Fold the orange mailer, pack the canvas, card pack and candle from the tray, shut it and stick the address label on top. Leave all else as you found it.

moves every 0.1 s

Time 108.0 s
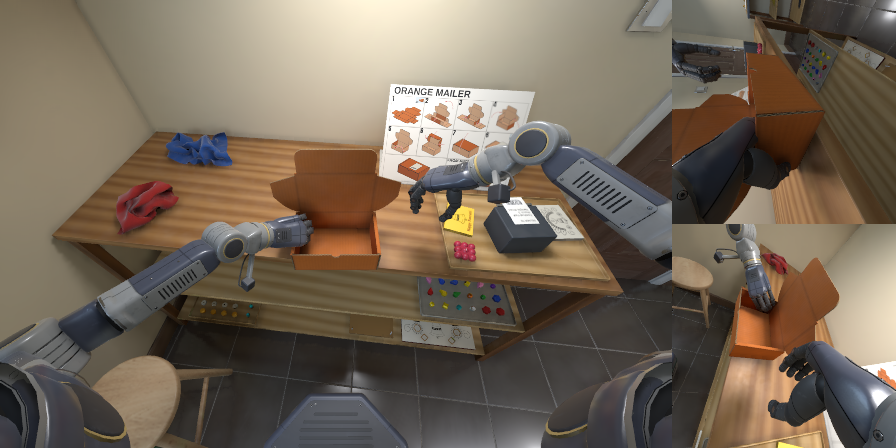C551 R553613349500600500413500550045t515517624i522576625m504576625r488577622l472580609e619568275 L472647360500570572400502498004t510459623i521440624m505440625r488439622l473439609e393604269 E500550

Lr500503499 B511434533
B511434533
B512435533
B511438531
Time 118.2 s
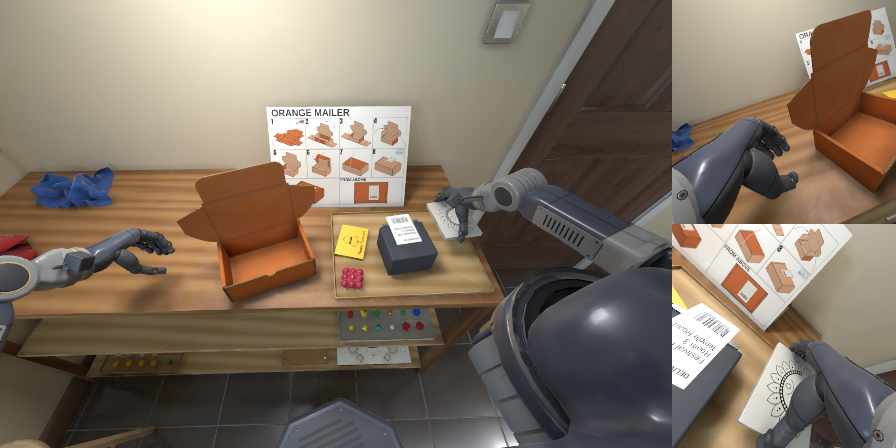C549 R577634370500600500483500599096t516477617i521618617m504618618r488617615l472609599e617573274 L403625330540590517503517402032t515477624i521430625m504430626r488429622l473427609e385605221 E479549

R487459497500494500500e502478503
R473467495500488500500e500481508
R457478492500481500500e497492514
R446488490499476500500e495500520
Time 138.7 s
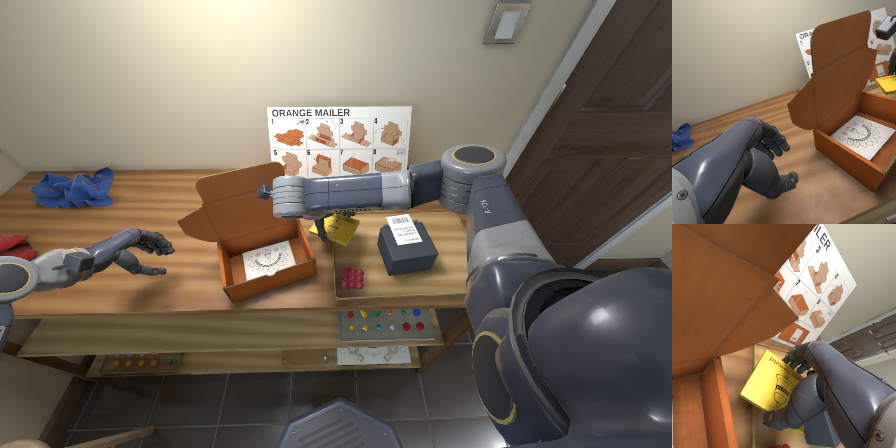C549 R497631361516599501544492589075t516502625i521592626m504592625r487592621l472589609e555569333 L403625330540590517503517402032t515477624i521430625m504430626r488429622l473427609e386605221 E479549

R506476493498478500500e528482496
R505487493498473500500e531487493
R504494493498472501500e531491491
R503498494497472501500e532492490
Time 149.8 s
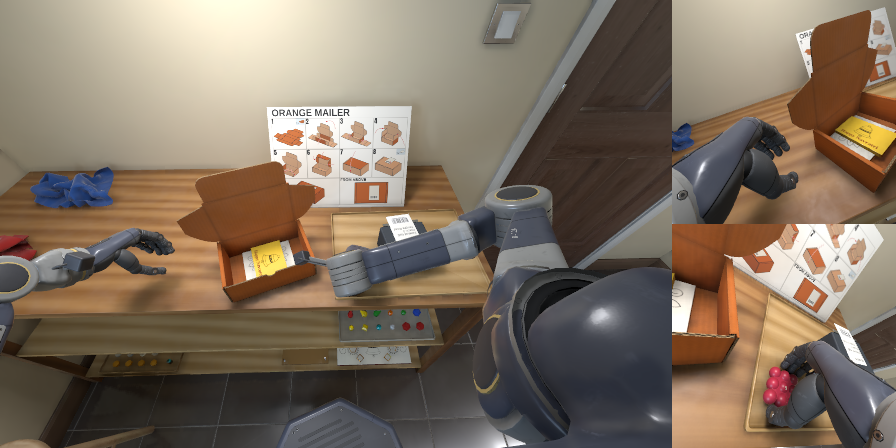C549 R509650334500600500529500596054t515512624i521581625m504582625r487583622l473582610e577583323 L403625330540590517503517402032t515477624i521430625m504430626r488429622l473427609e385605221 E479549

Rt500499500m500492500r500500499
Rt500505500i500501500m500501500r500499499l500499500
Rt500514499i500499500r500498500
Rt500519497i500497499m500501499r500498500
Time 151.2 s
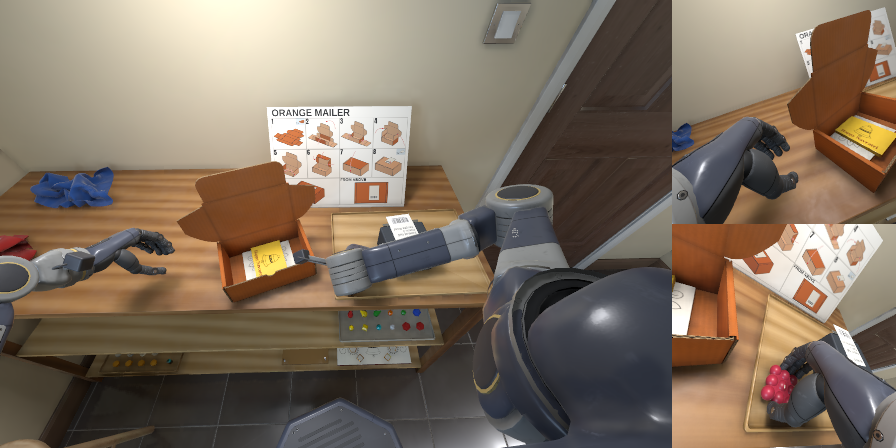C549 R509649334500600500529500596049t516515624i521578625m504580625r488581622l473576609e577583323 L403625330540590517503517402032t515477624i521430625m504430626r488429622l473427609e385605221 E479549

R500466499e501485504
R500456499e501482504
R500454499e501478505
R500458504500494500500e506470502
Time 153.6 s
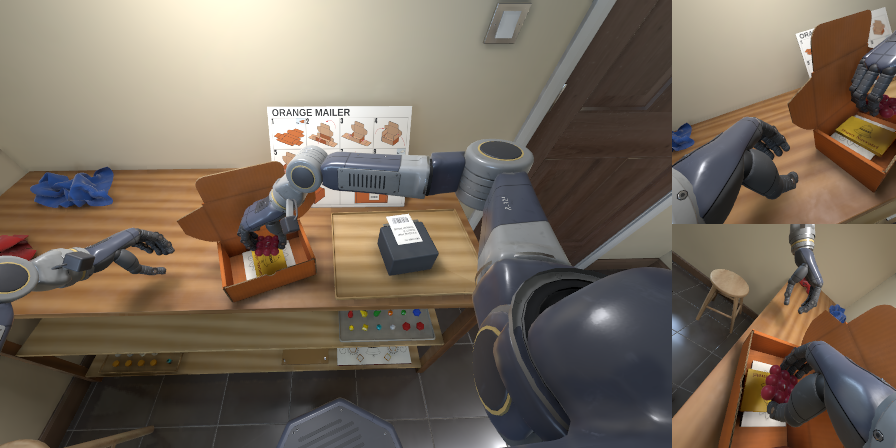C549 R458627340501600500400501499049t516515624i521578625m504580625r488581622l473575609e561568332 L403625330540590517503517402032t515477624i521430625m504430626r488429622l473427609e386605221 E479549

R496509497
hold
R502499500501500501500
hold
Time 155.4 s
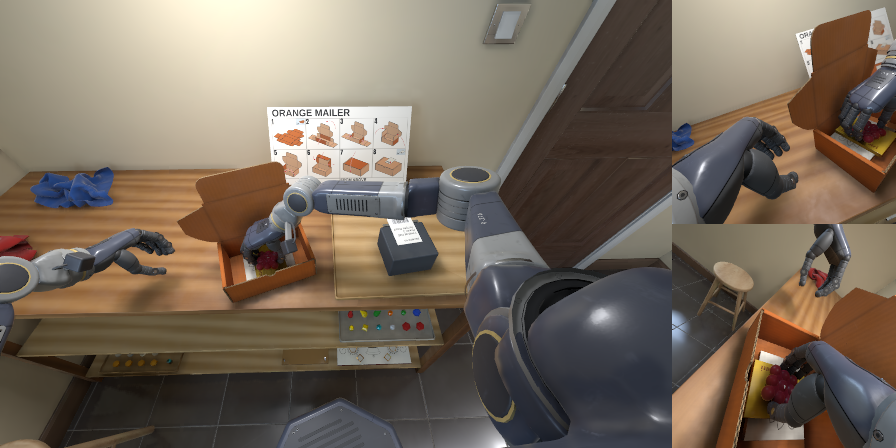C549 R455645343500600500400500497051t515514624i521579625m504580626r487581622l473575609e556579331 L403626330540590517503517402032t515477624i521430625m504430626r488429622l473427609e386605221 E479549

Rt500499500i500501500m500501500r500502500l500502500
Rt500498500i500503500m500503500r500503500l500503500
Rt500497499i500504500m500505500r500505500l500505500
Rt500493500i500508500m500508500r500508500l500511500
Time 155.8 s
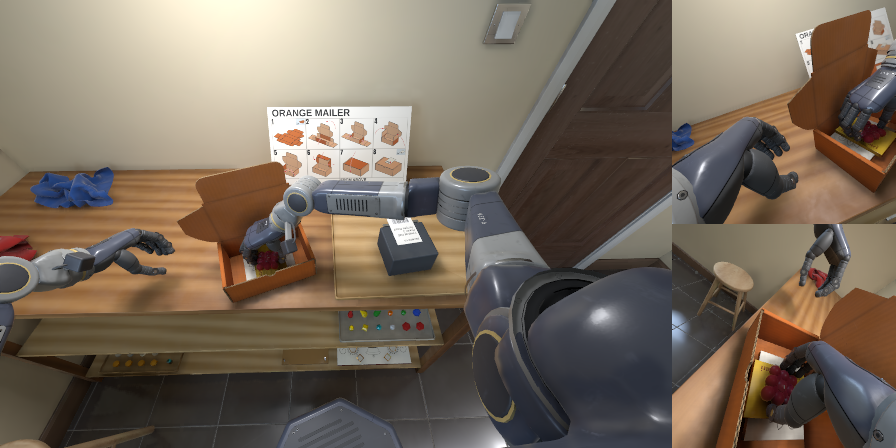C549 R455645343500600500400500497058t515510624i521582625m504584626r487585622l473580610e556579331 L403625330540590517503517402032t515477624i521430625m504430626r488429622l473427609e386605221 E479549

Ri500507500m500506500r500506500l500511499
Rr501503500l500508499
hold
hold
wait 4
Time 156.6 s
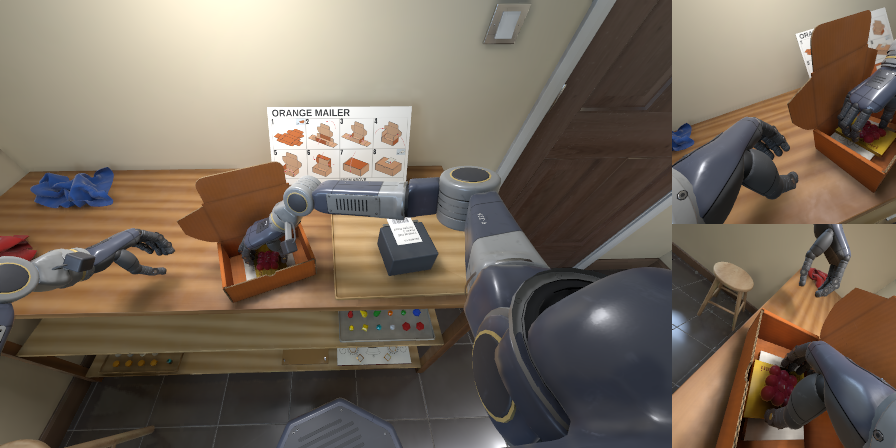C549 R455645343500600500400500497068t515505625i521588625m504589626r488589622l473591609e556579331 L403625330540590517503517402032t515477624i521430625m504430626r488429622l473427609e386605221 E479549

R501493499
R501482499
R501480499
R501489499
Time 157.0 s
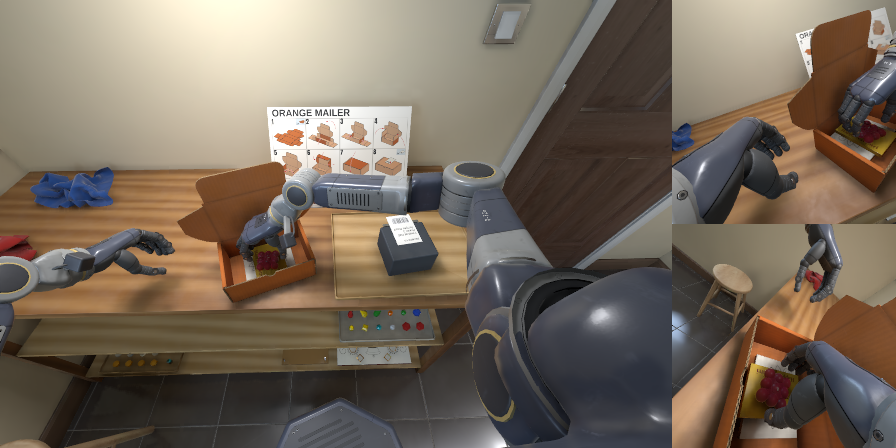C549 R455639343500600500400500497068t515505625i521588625m504589626r488589622l473591609e557577331 L403625330540590517503517402032t515477624i521430625m504430626r488429622l473427609e386605221 E479549

hold
hold
hold
R501494499e498493501 L501494499e500495502
R501486499e498485501 L501486499e500487502
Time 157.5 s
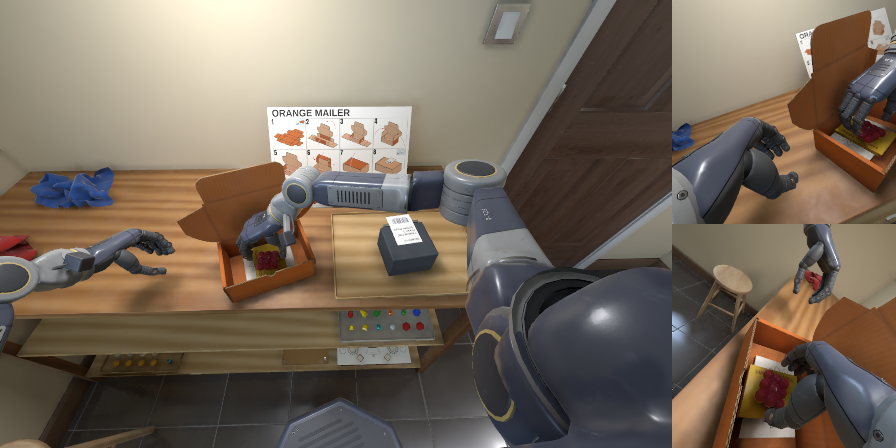C549 R455638343500600500400500497068t515505625i521588625m504589626r488589622l473591609e557576331 L403625330541590517503517402032t515477624i521430625m504430626r488429622l473427609e386605221 E479549

R501481499e498481500 L501481499e500481502
R501482499e498483500 L501482499e500482501
R501488499e498490500 L501488499e500488501
Re498497500
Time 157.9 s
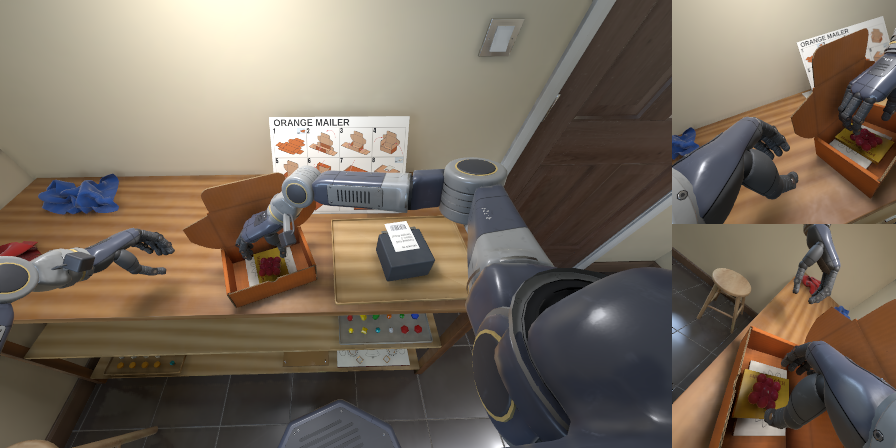C549 R455638343500600500400500497068t515505625i521588625m504589626r488589622l473591609e557576332 L403625330540590517503517402032t515477624i521430625m504430626r488429622l473427609e385605221 E479549

hold
hold
hold
R501499499
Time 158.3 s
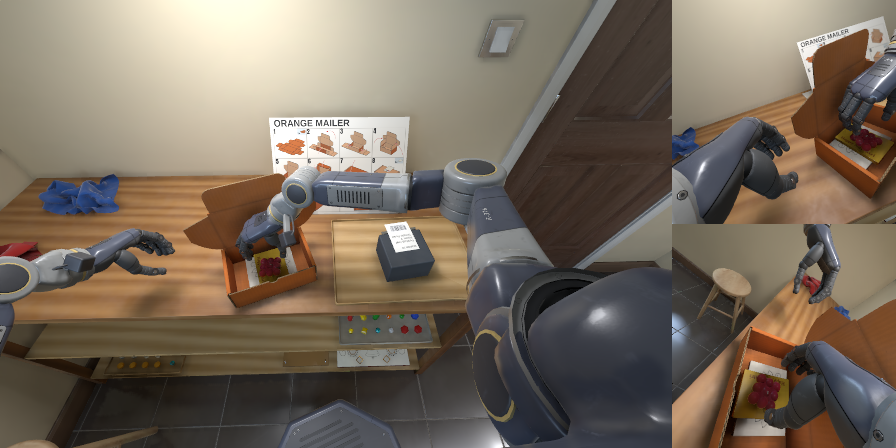C549 R455639343500600500400500496068t515505625i521588625m504589626r488589622l473591609e557576332 L403626330540590517503517402032t515477624i521430625m504430626r488429622l473427609e386605221 E479549

R506496501500504500500t500497500i500503500m500503500r500502500l500502499 L500499500499499499500t500507500i500492500m500493499r500493500l500493500
R516490503500514500500 L498499502496496497500t500516500i500484500m500484499r500486500l500484500
R525487505500524500500 L497498504494494496500t500519500i500481500m500481500r500485500l500482499
R530490506500529500500l499503499 L498498504494493496500r500486500
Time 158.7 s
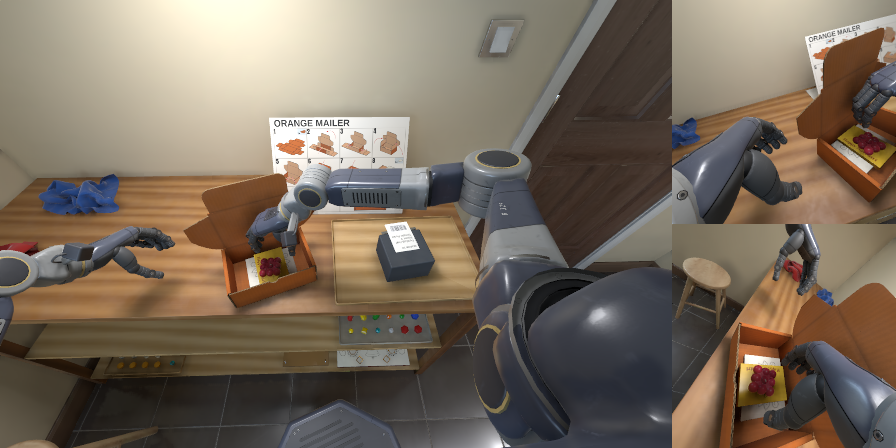C549 R461635344500600500401500516074t515502625i521591626m504591626r488591622l474590609e563571331 L402625331543589514509512401061t515491625i521415626m504415625r488416622l472411609e385604222 E479549

R532494507500530501500e526482494 L499499505494493495500
R532495507500531501500 L500499505494492495500
R529496506499532500500 L504499506495493495500l500499500
R526497506499532499500 L510500506497495496500
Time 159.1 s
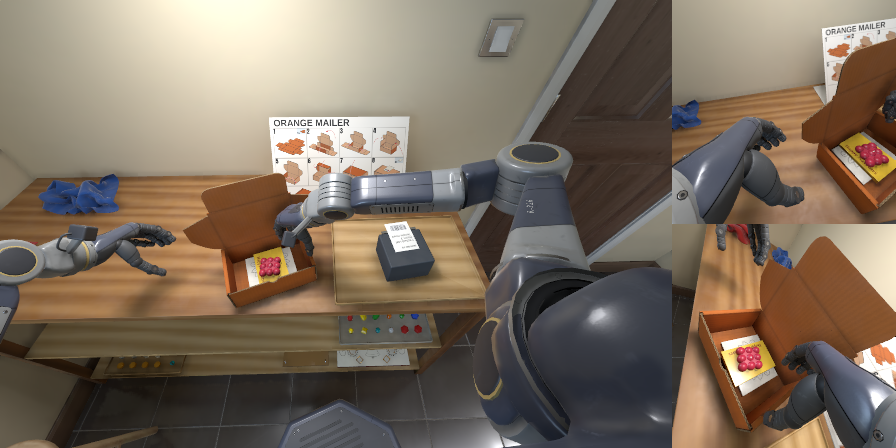C549 R476633348500600500423500563074t515502625i521591625m504592626r488591622l473592608e573566328 L402625334549586512521501402073t515498624i521409625m504409626r488408622l472407608e383602226 E479549

R521500506499531499500 L514500506499496497500
R512503506498531499500e488507504 L517500505500497497500
R504508504497528498500 L517501504500498498500
R500515503498522498500 L516501504500498498500e502501505
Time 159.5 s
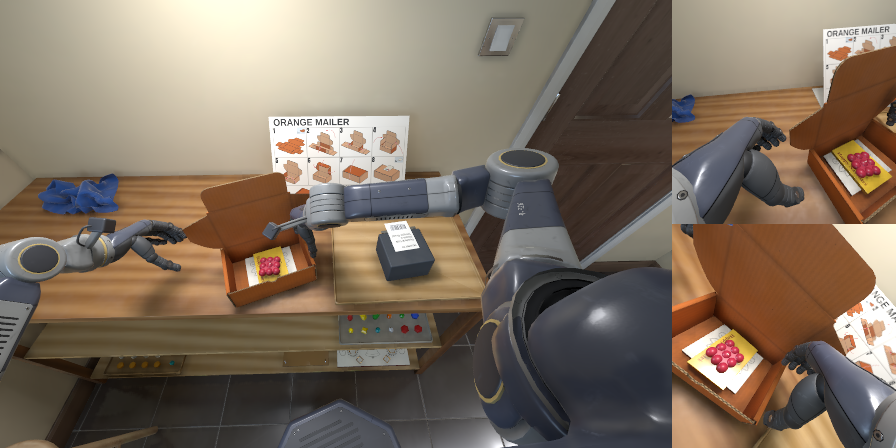C549 R480634350501600497453503588074t515502625i521591625m504592626r488591622l473592608e571569329 L408625336552585513525500403073t515498624i521409625m504409626r488408622l473408608e384603228 E479549

R500519501498514499500 L516501505501498498500e502500504
R501518500499506499500 L517500505501498498500
R501515499 L514500503501498499500
R501516498
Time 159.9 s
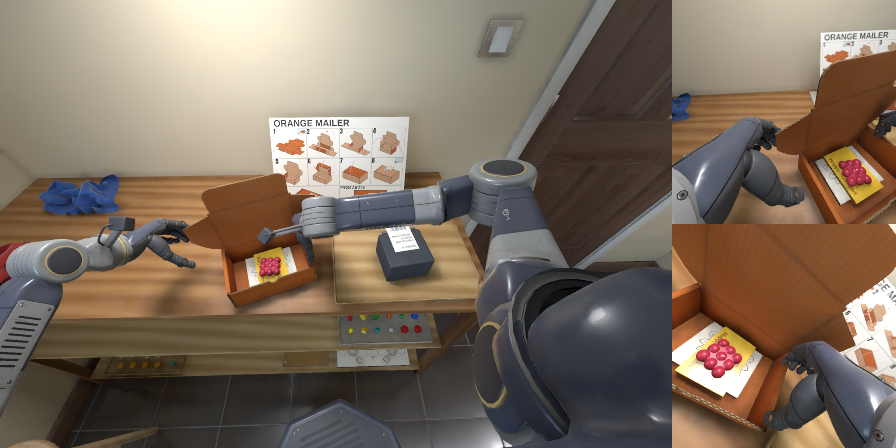C549 R480641352501600497464503593073t515502625i521591625m504590624r488591622l473592608e567574330 L415626339553583516528501404073t515498624i521409625m504409626r488408622l473408608e385604230 E479549

R502518498 L504501496
R502518498 L506503488499499499500
Rt500501500m500503502 L511505482499497500500
Rm500504503 L515505480499495502500
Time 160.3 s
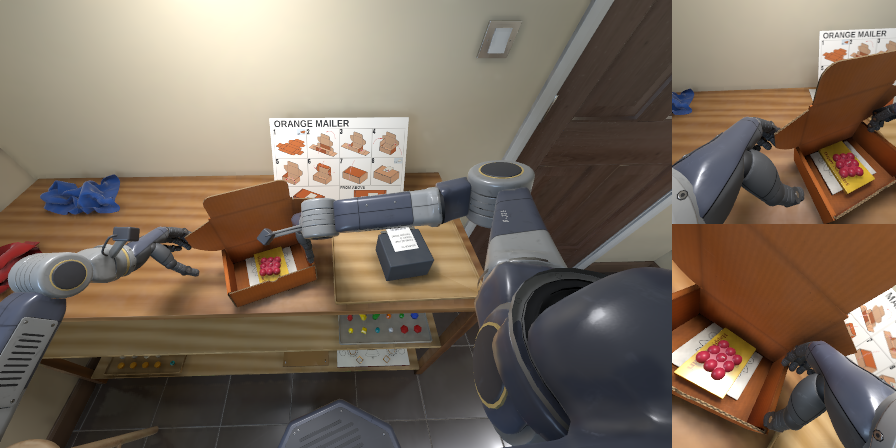C549 R479641353501600498465502593073t515501624i521590625m504588624r488591622l473592608e566575331 L418627334553583518531500405075t515498624i521407625m504409626r488408622l473408608e387607227 E479549

Ri500502500m500505503 L521505482498494504500
Rm500506503 L526506487496494508500
Rt501503500i500503500 L527507493494494512500i500505501e499498513
Rm500507503 L526509500493495515500e496492528
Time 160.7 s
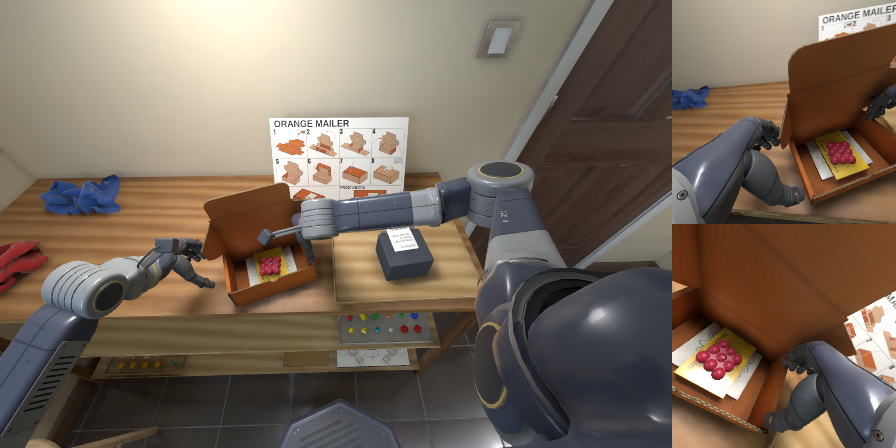C549 R479641353501600499465502593073t514501624i521590625m504589624r488591622l473592608e566576331 L428630328539590517540500409075t515498624i520406625m504409626r488408622l473408608e389610226 E479549

Rm500507504 L520510507492497516500i501506501
R503518498496500499500m500508504 L511513512491499516500
Rt502503501 L505515514491500516500i501504500
Rt502504501m501509504 L503518511492500515500i501502500
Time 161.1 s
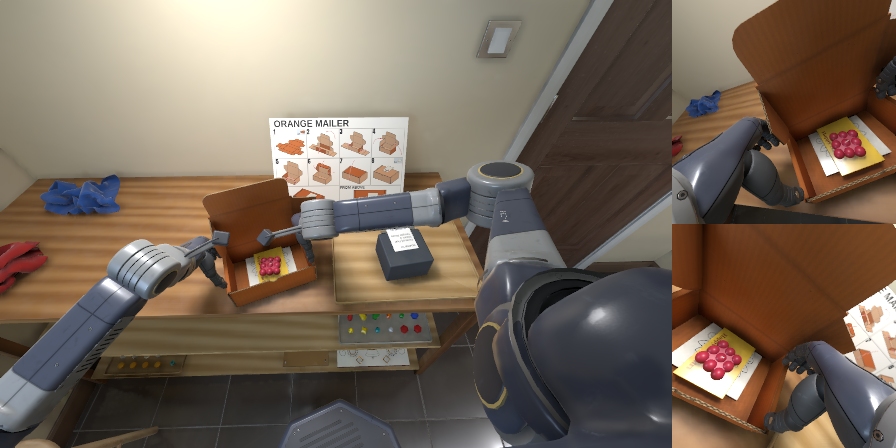C549 R479641353501600499465501594075t514501624i521593625m504588624r488591622l473592608e566576331 L431636332516598507543499410072t515498624i520412626m504409626r488408622l473408608e388605241 E479549

Ri500499500m501510504 L503519507494501511500
Rt502505501m501511504 L502518504497501505500i502499500
R503513497m500512504 L501517503i501498500e502502500
R503504497t502505501 L501517502
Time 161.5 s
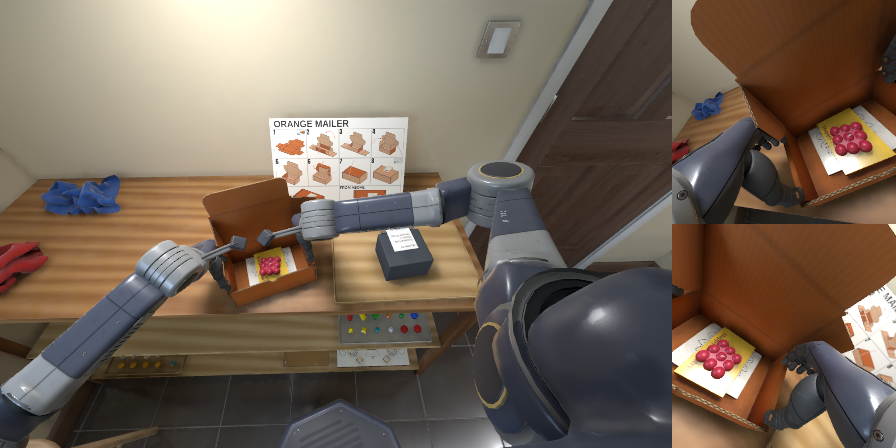C549 R479641352501600499465501594072t516504625i521592625m504591626r488591622l473592608e566576331 L431641333509599505543500410072t515498624i521413625m504409626r488408622l473408608e389605246 E479549

R502494499t501502500m500511502 L501521501i501496500
R500485502t499498500e502487502 Li501495500
R499482502m500498499 Li501493500
R499489501m500492498 Lt501497501i502492500
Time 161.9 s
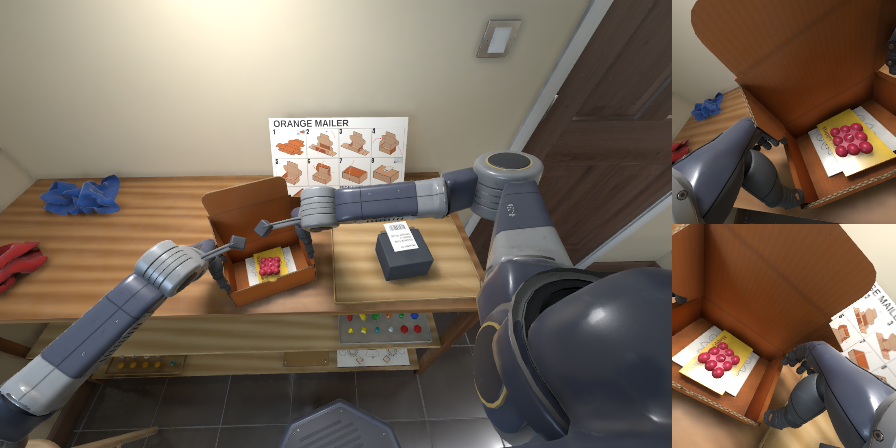C549 R480635351501600496465504593077t515503625i521592625m504598627r488591622l473592608e566571331 L431640333510599505543501410073t515500624i521414625m504409626r488408622l473408608e388604246 E479549

Li502490500
Rm500495499 Lt501496501i502489500
Li502488500
Lt501496501i502488500
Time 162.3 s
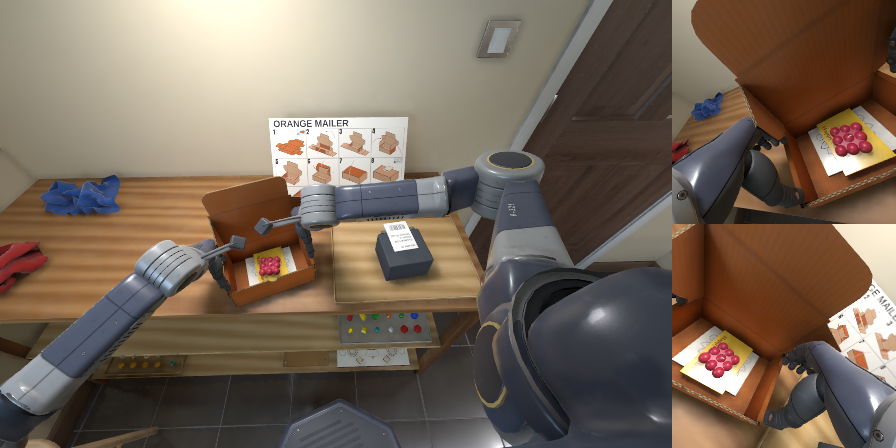C549 R480634351502600496465505593074t515503625i521592625m505591626r488591622l473592608e566571331 L430640333509599505543501410072t515499624i521414626m504409626r488408622l473408608e388604246 E479549

Li502487499
R498502503 Lt501496501i502486499
R497502504 Li502485499
R498502504 Li503485499
Li503484498
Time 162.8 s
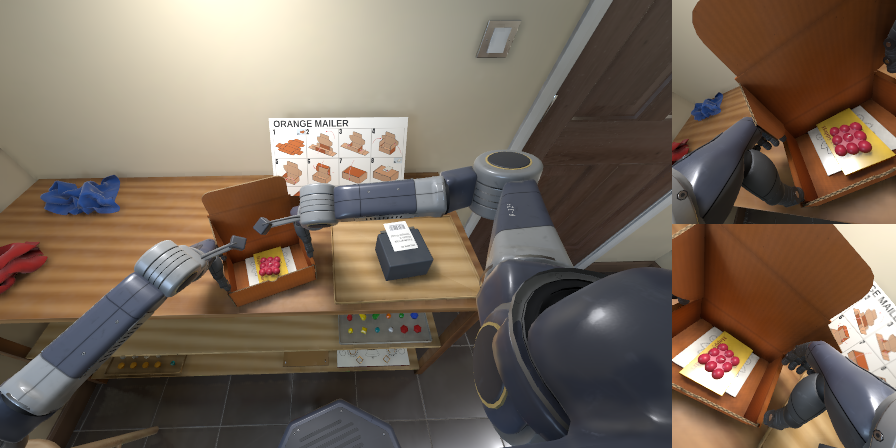C549 R479635352502600496464505593074t515503625i521592625m505591626r488591622l473592608e566571332 L430641333510599504543500410078t515499624i521403626m504409626r488408622l473408608e388604246 E479549

Lt501495501i501498500m500501500
Lt501486501i500508501m500503500
R505500502499499502500t500503500i500495500m499495500r500496500l500495501e510497497 L501520498t501477500i499515502m500505500
R526497506496495510500t500509500i500488500m499488500r500489500l500488501e545494482 Lt502473499i499517501m500505499
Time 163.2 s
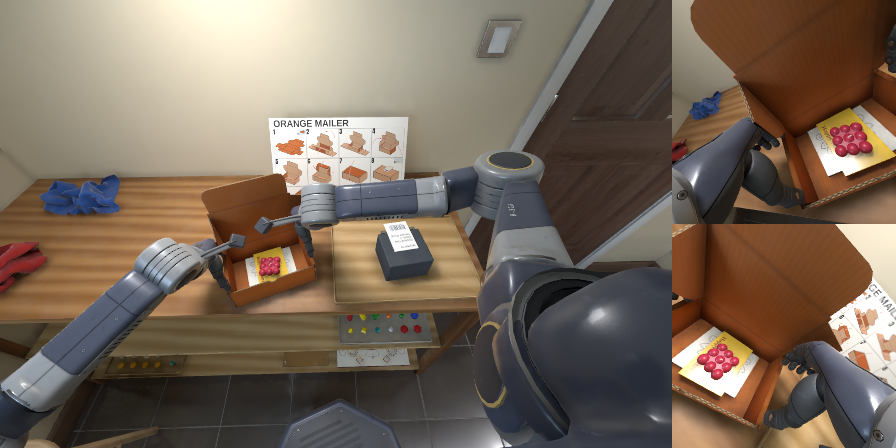C549 R480635352501600495464505593072t515503625i521590625m504590626r488590622l473590609e568571331 L431641333510599503543499409079t514500624i521400625m504412626r488408622l473408608e389604246 E479549

R546494510494492517500t500509500i500488500m500488500r500489500l500489500e576498462
R549492514494490521500t500509500i500495500m500495500r500495500e574502452 Li500517501
R539491519494490521500t500507500i500495500m500496500r500495500 Lt501478499i500515501
R520491532495491520500t500501499i500497499m500497499 Lt501484500i500512501m500498500
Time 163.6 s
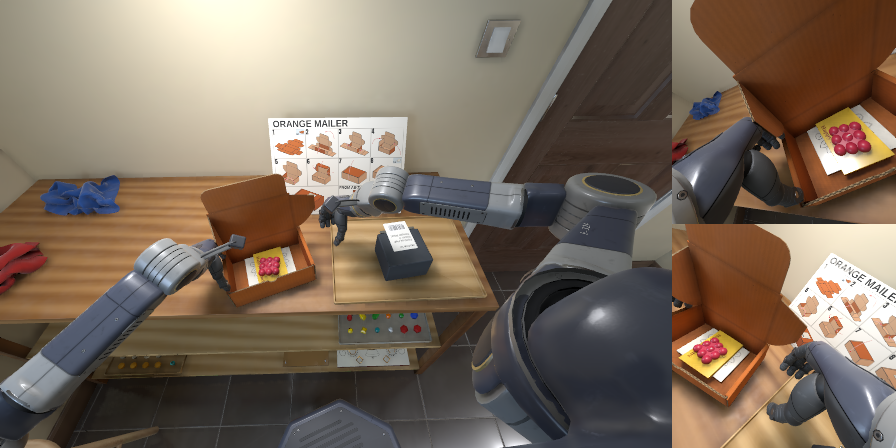C549 R497631357474595484451501587050t515514625i521579625m504579626r488580622l473579609e595570314 L430641333510599503543499410073t514498624i520403625m504415625r488408622l473408608e388604246 E479549

R498491545496490520500i500499500m500498500r500499500 Lt502489500i501510501m500497500
R483491552497490519500t500501500i500499500m500499500r500499500 Lt501492501i501509501m500496501
R477492553498490518500t500509499i500496500m500498499 Lt501493501i501507501
R473495549499491517500t500503500i500499500m500499500 Lt501494501m500498500
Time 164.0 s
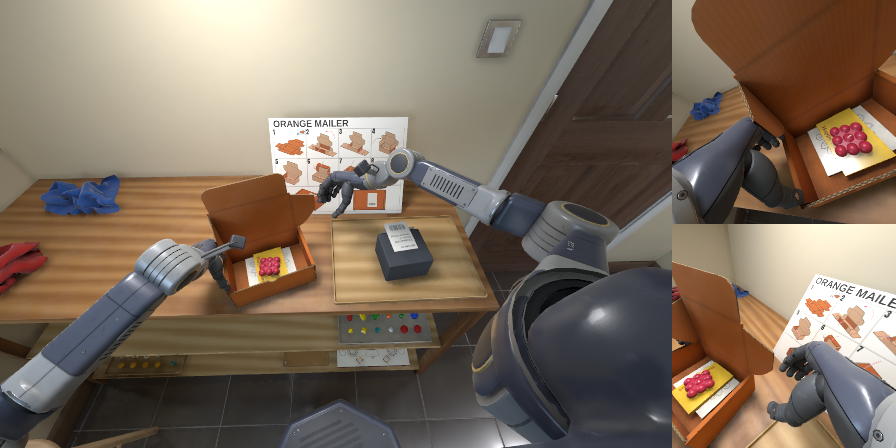C549 R494627375454585476441491580047t515515624i521577625m504577626r488578622l473579609e588586315 L430641333510599504543499410076t514500624i521405625m504411625r488408622l473408608e388604246 E479549

R469498542499492516500e449523523 Lt501494501i500505501
R469503520501494512500m500501500e463516513 Lt501494501i500504501m500499500
R473508494505497507500e488518497 Lt501495501
R485510478508500504500e509520484
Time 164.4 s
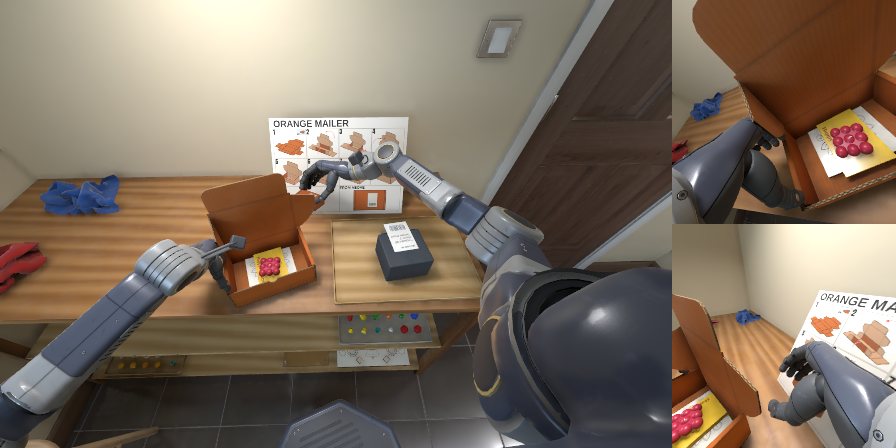C549 R480627386439574471436476573044t515517624i521576625m504577625r488577622l473579609e573595320 L431641333510599505542500409078t514501624i520406625m504410625r488408622l473408608e389604245 E479549

R498506473509501504500e520519477 Lt501494501
R502503473506501503500 Lt501492501i500504501
R498503473502500501500 Lt501491501i501505501m500501500
R493499475 Lt501491501
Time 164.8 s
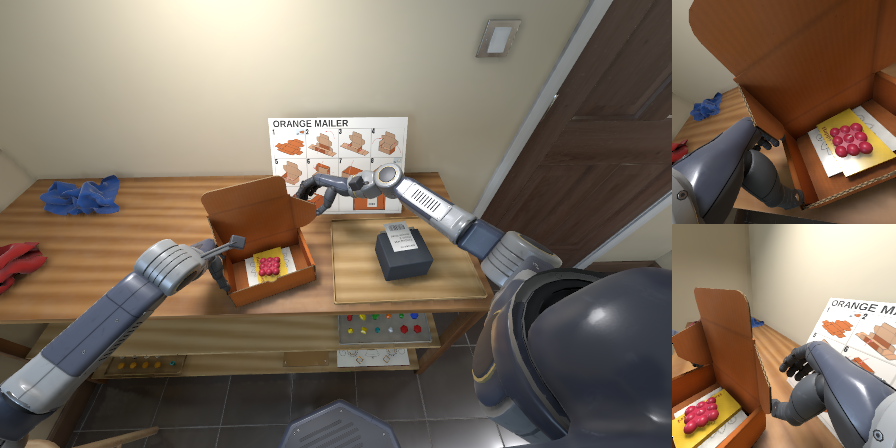C549 R479628375436574478438467571043t514519624i521576625m504577625r488577622l473579609e580601312 L430641333510599504542500409078t514500624i520406625m504410625r488408622l473408608e388604246 E479549

R489494477
R487488479500500500500t503497501 Lt501492501
R487485482 Li500504501
R492486482502500501500t504498501e510491499 Lt501493501
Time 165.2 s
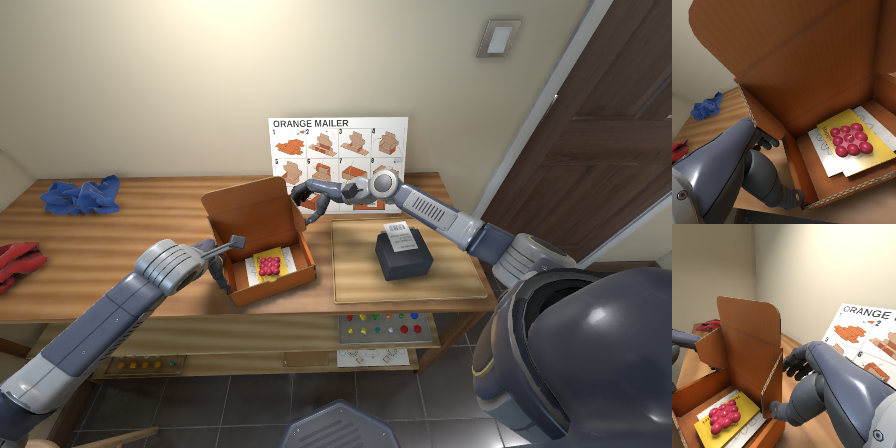C549 R475623366436574479438467571047t513516624i521578625m504577625r488577622l473579609e584599311 L430641333510599504543500410077t514500624i521406625m504410625r488408622l473408608e388604245 E479549

R499491477505500502500t505500500 L501521498499500499500t501494501m500499500
R505500476507500503500 L500521498500500496500
R507509477508499503500t503503500i501498500r500497500l499497500 L500521497502500492500t501492501i501504500
R507513479509499503500t501509499i501495500m500499500r500496500l499496500 L501522497503500489500t502488501i501506500m500501500
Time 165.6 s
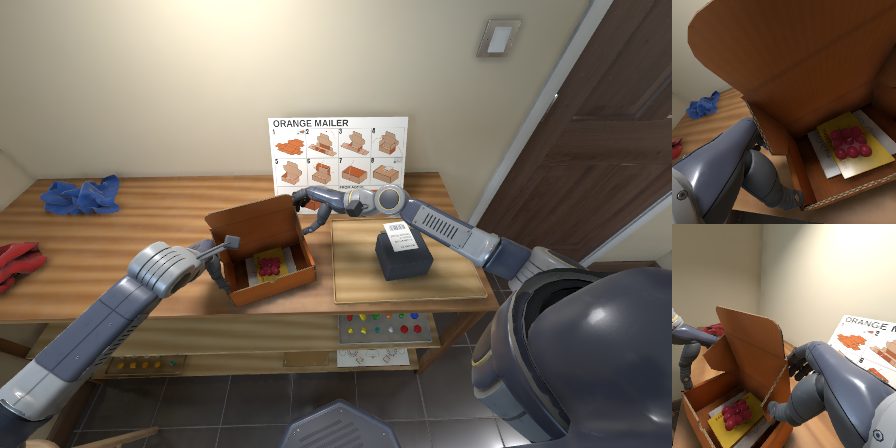C549 R477622356433573486439457567048t515515625i521580625m504577625r488576622l473579609e590602302 L430640333516598507542500409078t513501624i521407625m504410625r488408622l473408608e388606242 E479549

R506515479508499503500t501514498i500492499m500497500e504526465 L501522497504500487500t502486501i500507501m500502500
R504513484506499503500t501516497i500490499m500496499e501519473 L502522497503500490500t502487501i500506501
Rt501509498i500493499m500497499e500509488 L503521498501500495500t502490501i500506501m500501500
R499504499t501504500i500494500m500497500r500496500l500496500 L504521500500500499500t502493501i500505501m500499500
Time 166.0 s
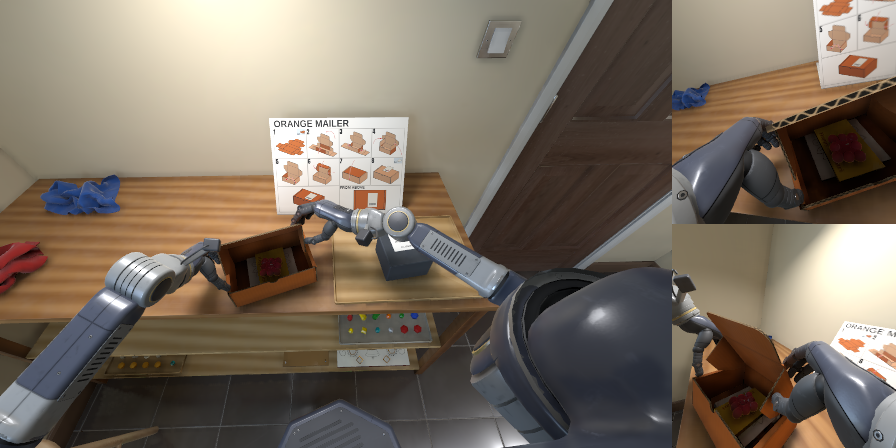C549 R479626351430571493441449563033t514527623i521576625m504574625r488573622l472575609e591610292 L430641333530595512542498409076t513500624i522406625m504411625r488408622l473408608e389609236 E479549

Rt501499501i500496500 Lt501494501i499504501
Rt501497501i500497500m500499501 Lt501494501m500498500
hold
R499503500500500499500t501497500i501499500
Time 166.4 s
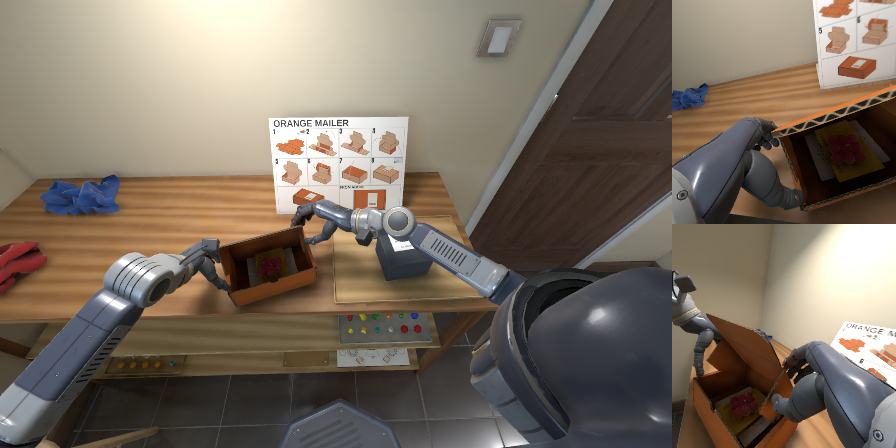C549 R479626350430571492441449563033t514526624i520574625m504573625r488570622l472572609e591610292 L430641333530595512542498409077t514500624i522407625m504410625r488408622l473408608e389609235 E479549

Ri501500500 Lt501492501i499504500m500501500
Rt501497501 Lt501490501i499505500
hold
Rt501498501 Lt501491501
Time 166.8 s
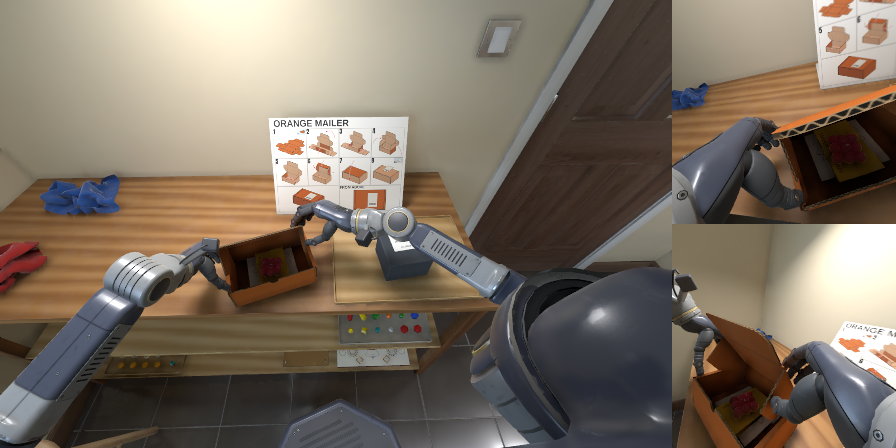C549 R479626350430571493441449563037t513522624i521576625m504573625r488569622l472572609e591610292 L430641333531595512542498409077t514501624i522406625m504410625r488408622l473408608e389609235 E479549

Rm500501500 Lt501493501i499504501m500499500
R500502500497495493500t501494501i500504501m500506500r500506501l500505501 Lt501494501i499503501
R502502498495490485500t501481502i500513502m500516502r500518502l500517500
R503501498494487480500t502475500i500522500m500523500r500527501l499526496 Lt501495501
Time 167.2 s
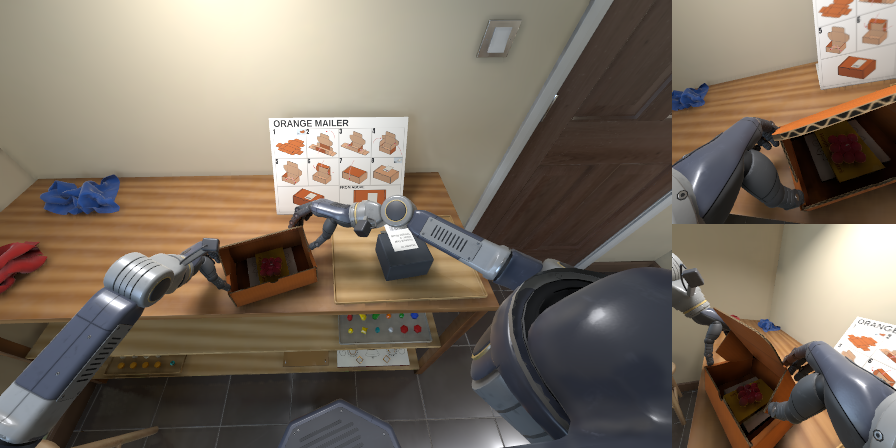C549 R480626349442580483429461558061t514509626i521587627m504585627r488582624l472584610e593603299 L430641333530595512542498409077t514501624i522407625m504410625r488408622l473408608e389609235 E479549

R504501498495487479500t502475498i500521498m500524499l500524493 Lt501494501
R502500498497487478500i500515497r500518497 Lt501493501i499504500
R500500498499488478500i500509497r500510498 Lt501491501m500501500
R497500497502489478500e480457533
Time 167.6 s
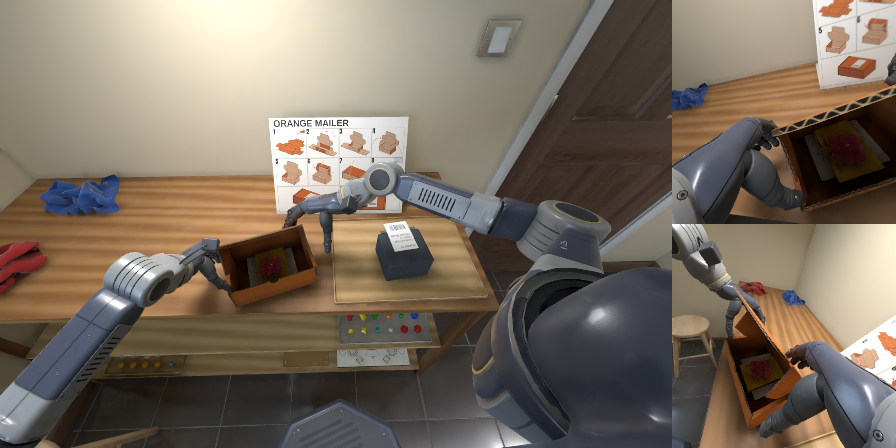C549 R482626347475593472411489545096t515490624i521609623m504605625r488604622l472603603e589584315 L430641333531594512542498409078t514501624i522407625m504410625r488408622l473408608e389609235 E479549

R495501496504489478500 Lt501492501
R494502495506489478500i501497501m501499500 Lt501493501i499503501
R493502494507489478500i501496501e467462524 Lt501494501m500499500
R492504491508491480500i501494502e466463520
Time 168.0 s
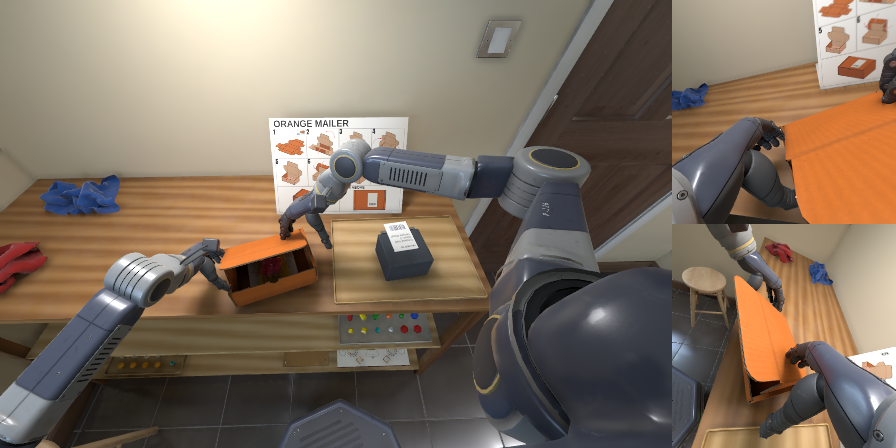C549 R481627345509598481406515531096t515490624i520607623m504605625r488605622l472603603e577567327 L430641333530595512542498409078t514501624i522407625m504410625r488408622l473408608e389609235 E479549

R490507487509494482500i501493503 Lt501495501
R488511484510497486500i502492503 Lt501493501
R488512483510500491500i502491502 Lt501491501i499504500m500501500
R492509488507501496500i502493502 Lt501490501
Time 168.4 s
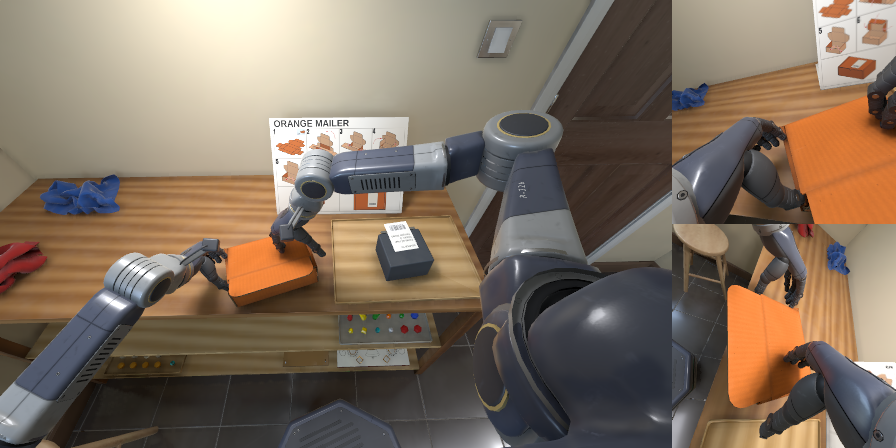C549 R477630340527596495409527532096t515490624i520598626m504604625r488605622l472603603e565556332 L431641333531594512542498409078t514501624i522407625m504410625r488408622l473408608e389609235 E479549

Ri502495501
R500503498i502495501 Lt501492501i499504501
Ri502496501 Lt501493501i499503501m500499500
Ri501495501 Lt501494501
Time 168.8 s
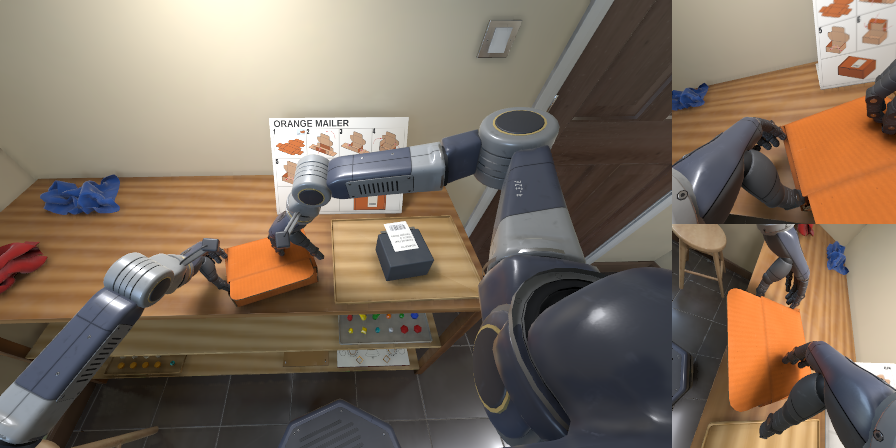C549 R477630339527596497409526533095t515490624i521596627m504604625r488605622l472603603e563556333 L430641333531594512542498409077t514501624i522407625m504410625r488408622l473408608e389609235 E479549

R501503500i501496501
R501507499i501497501
R501511499 L504518498
R501513499 L503509498t500493501e501501499
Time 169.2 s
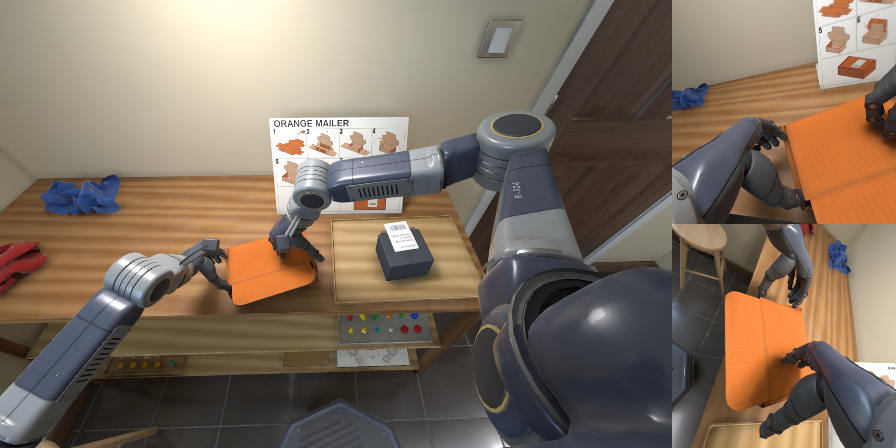C549 R477633338527596496409527533095t515490624i521594627m504604625r488605622l472603603e563557333 L431641333531595512542498409077t515500624i523406625m504409625r488408622l473408608e389609235 E479549

R501511499i501499500 L500498497
R502507499 L492487495t501493501i498505501m500501500
Ri499501499 L486479493t501494500i499505500
Ri499502499 L490485494t500503500i500500499m500499500
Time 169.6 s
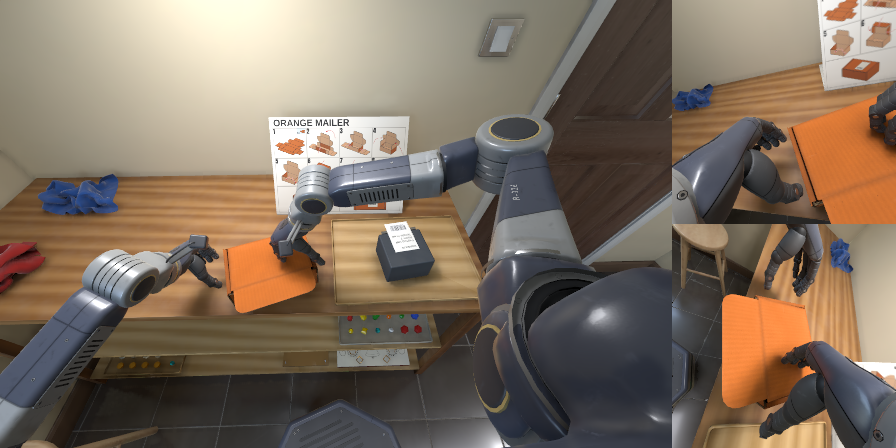C549 R478635337527596496409527533095t515490624i522594627m504604625r488605622l472603603e564558331 L427635330530595511542498409067t515492625i521411626m504410625r488408622l473408608e387606232 E479549

Ri499501500 Li500498500
Ri499499501 L500500499i500498500
R500501500 L500500500
Ri499501499 L502498495500501501500t500497500i500505500m500505500r500504500l500505501
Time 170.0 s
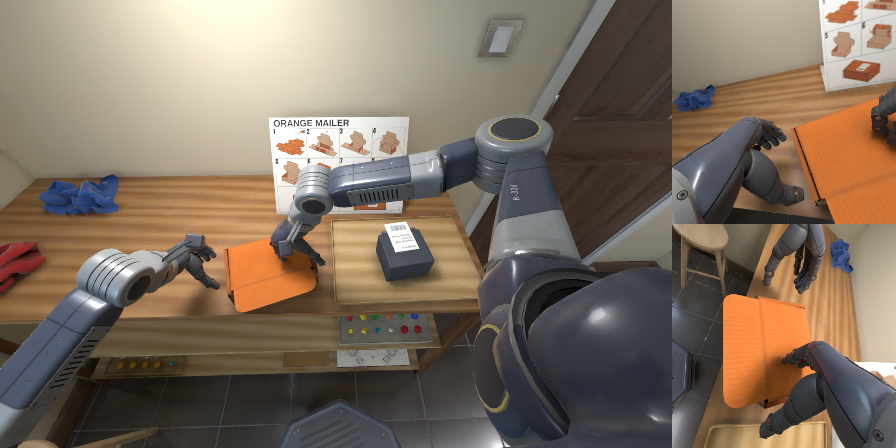C549 R477635337527596496409527533094t515490624i521594628m504604625r488605622l472603603e563558332 L427635330530595511542498409073t515497625i521409625m504409625r488408622l473408608e387606232 E479549

Ri499502499 L509490479501505503500t500490500i500512500m500512500r500511500l500512501e496497489
Ri499504499 L516483463502508506500i500512500m500512500r500511500l500511500e494496479
L520480456503510507500t500491500i500512500m500512500r500511500l500507499e494495476
Ri500503499 L524480458503510507500t500491500i500511500m500511500r500512500l499508499e495495483
